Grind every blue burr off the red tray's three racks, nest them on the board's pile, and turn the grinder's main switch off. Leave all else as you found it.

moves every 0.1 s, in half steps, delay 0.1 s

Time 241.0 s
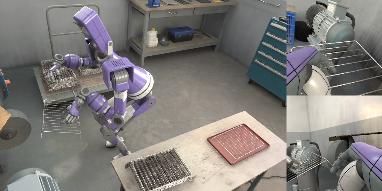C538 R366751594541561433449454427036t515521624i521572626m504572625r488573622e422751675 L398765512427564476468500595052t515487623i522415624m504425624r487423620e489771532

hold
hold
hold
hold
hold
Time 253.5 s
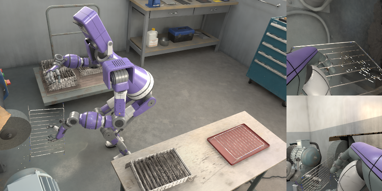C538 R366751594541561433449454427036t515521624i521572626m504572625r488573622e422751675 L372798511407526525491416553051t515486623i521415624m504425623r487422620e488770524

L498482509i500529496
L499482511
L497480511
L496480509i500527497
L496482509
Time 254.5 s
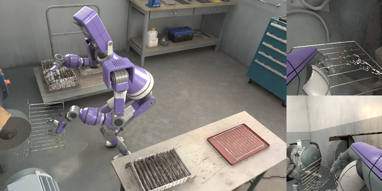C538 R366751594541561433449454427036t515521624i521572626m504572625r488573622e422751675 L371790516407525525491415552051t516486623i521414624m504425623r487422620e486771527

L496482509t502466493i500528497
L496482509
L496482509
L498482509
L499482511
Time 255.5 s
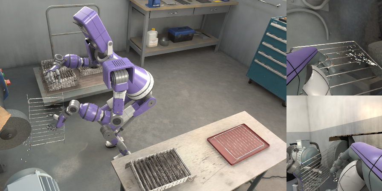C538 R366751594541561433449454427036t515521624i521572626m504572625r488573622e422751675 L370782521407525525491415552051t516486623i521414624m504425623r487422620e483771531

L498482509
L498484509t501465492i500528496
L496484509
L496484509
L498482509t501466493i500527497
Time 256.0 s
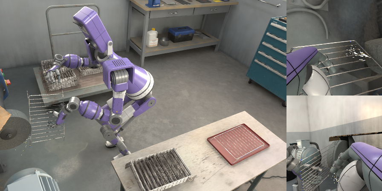C538 R366751594541561433449454427036t515521624i521572626m504572625r488573622e422751675 L370778524406525525491415552051t515486623i521415624m504425623r487423620e482772533

L498482509
L498482509
L498484509i500528496
L497484511
L497484511
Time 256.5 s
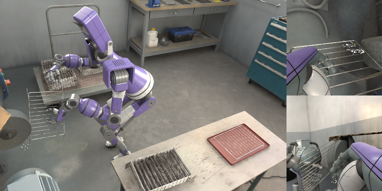C538 R366751594541561433449454427036t515521624i521572626m504572625r488573622e422751675 L370773526406525525491415552051t515486623i521414624m504425623r487423620e479772534

L498482509
L498482509
L498484509
L496484509
L498484509
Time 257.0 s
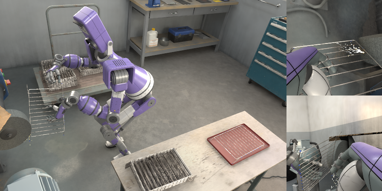C538 R366751594541561433449454427036t515521624i521572626m504572625r488573622e422751675 L369769529406525525491415552051t515486623i522415624m504425623r487423620e477771536

L499484511i499527497
L498484509
L497490505
L499494502i500529496
hold
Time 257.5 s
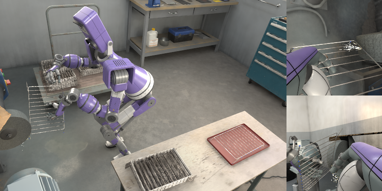C538 R366751594541561433449454427036t515521624i521572626m504572625r488573622e422751675 L369766531406525525491415552051t515486623i521414624m504425623r487423620e475771538

hold
hold
hold
hold
hold
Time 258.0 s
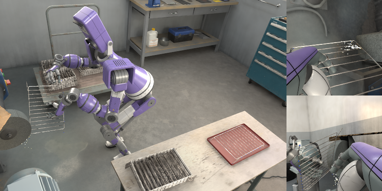C538 R366751594541561433449454427036t515521624i521572626m504572625r488573622e422751675 L369766531406525525491415552051t515486623i521414624m504425623r487423620e475771538

hold
hold
hold
hold
L510502506497502505500
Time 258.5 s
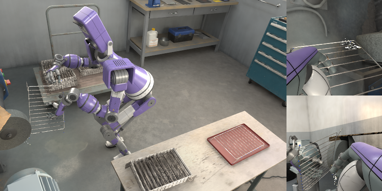C538 R366751594541561433449454427036t515521624i521572626m504572625r488573622e422751675 L369766531406525525491415552051t515486623i521414624m504425623r487423620e475771538

L520502513492506508500
L532498520487510514500
L540494524484512519500
L546492523481514522500e585496479
L546492516479516522500e587492468
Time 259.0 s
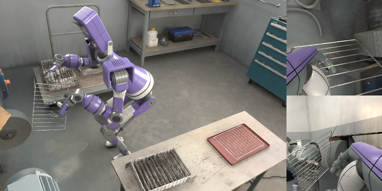C538 R366751594542561433449454427036t515521624i521572626m504572625r488573622e421751675 L375765535406519529502419559051t514486623i522415624m504425623r487422620e485772538

L536496505481516522500
L524504496482514519500
L512512491486512516500
L507518488489510513500i500527497
L505518488491508511500
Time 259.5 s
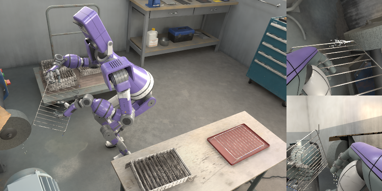C538 R366751594541561433449454427036t515521624i521572626m504572625r488573622e422751675 L383765537408508539523431569051t515486623i521415624m504425623r487423620e503769530

L508516492491506511500
L507514494491504511500
L509516494491504511500
L515524496489506513500
L523530500486508516500
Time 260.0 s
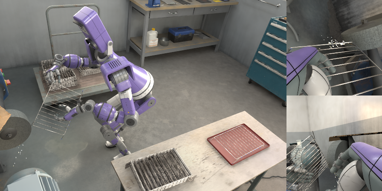C538 R366751594541561433449454427036t515521624i521572626m504572625r488573622e422751675 L385770535410504543531438572051t516486623i520414624m504425623r487423620e509767526

L529538500483510521500t499466492m501501500
L529542498480510524500i500530496
L525546491476512527500
L517542487476512527500
L506522490476512527500
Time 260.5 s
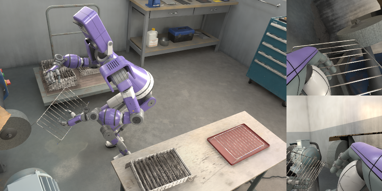C538 R366751594541561433449454427036t515521624i521572626m504572625r488573622e422751675 L391779534414495551548457576051t513486623i522415624m504425624r487422620e518764529

L495496497474512526500
L482472503472514526500t504465493
L477458506472514526500
L475452509472514526500
L478450510469512525500e470510489
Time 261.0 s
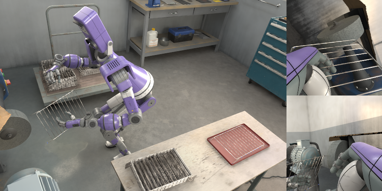C538 R366751594541561433449454427036t515521624i521572626m504572625r488573622e422751675 L390778534423489563563488576051t513486623i522415624m505425624r487422620e514765530

L481450514469512523500e472508487
L482452517469514523500
L485452521469514523500t505465492
L487454522468514521500
L490464517468516521500
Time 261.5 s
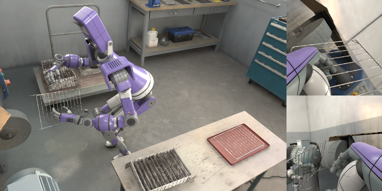C538 R366751594541561433449454427036t515521624i521572626m504572625r488573622e422751675 L385765538433493574571523567051t513486623i522415624m505425624r487422620e507767526

L493478506466516520500
L500504492467516517500
L505524480467516517500
L502536468471514516500
L496536462473514514500
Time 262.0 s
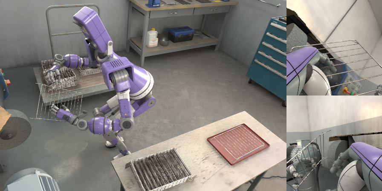C538 R366751594541561433449454427036t515521624i521572626m504572625r488573622e422751675 L385763539444505583573552545051t514486623i522415624m505425624r487422620e501767517

L492532463476512511500
L493528467482510509500
L496522476488508508500
L499516482491506505500
L500514484492506502500
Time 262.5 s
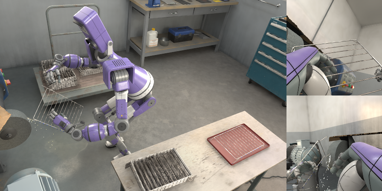C538 R366751594541561433449454427036t515521624i521572626m504572625r488573622e422751675 L384771532451515586570566528051t514487623i522416624m505425623r488422620e492766510

L500514485493506504500
L502516485491508505500t505464492m499501500e481500493
L504516484491508505500
L502512485488512508500
L496504485484514511500
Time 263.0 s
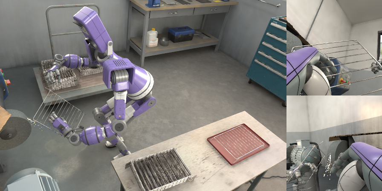C538 R366751594542561433449454427036t515521624i521572626m504572625r488573622e421751675 L385776528456521588568572516051t514487623i522416624m504425624r488423620e488766508

L482498486479516514500
L466494482475518515500
L451492478477518515500
L445494474479516514500
L448490477484512511500
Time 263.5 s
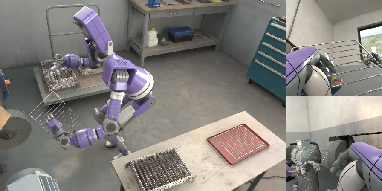C538 R366751594541561433449454427036t515521624i521572626m504572625r488573622e421751675 L381776524465531588560580495051t515487623i522416624m504425624r487423620e473761501

L455484481489508507500
L472488489494504502500
hold
hold
hold
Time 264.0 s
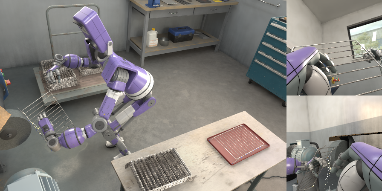C538 R366751594541561433449454427036t515521624i521572626m504572625r488573622e421751675 L371774520470538588553583482051t515487623i522416624m504425624r488423620e459756498

hold
hold
hold
hold
hold
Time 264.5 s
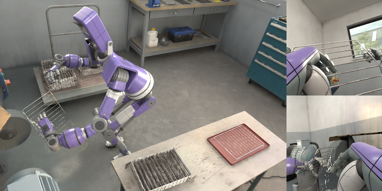C538 R366751594541561433449454427036t515521624i521572626m504572625r488573622e421751675 L371774519470538587553583482051t515487623i522416624m504425624r488423620e459756498

hold
hold
hold
hold
hold
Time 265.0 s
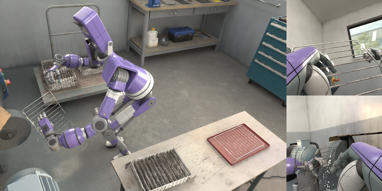C538 R366751594541561433449454427036t515521624i521572626m504572625r488573622e421751675 L371774519470538587553583482051t515487623i522416624m504425624r488423620e459756498

hold
L498498499
L496494499
L496492501
L494488500
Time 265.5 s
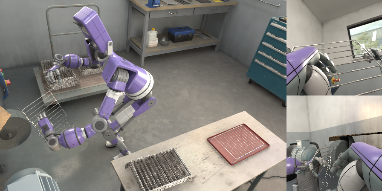C538 R366751594541561433449454427036t515521624i521572626m504572625r488573622e421751675 L371774520470538587553583482051t515487623i522416624m504425624r488423620e459756498

L492486500
L488484503
L488484503
L488482503
L490482501
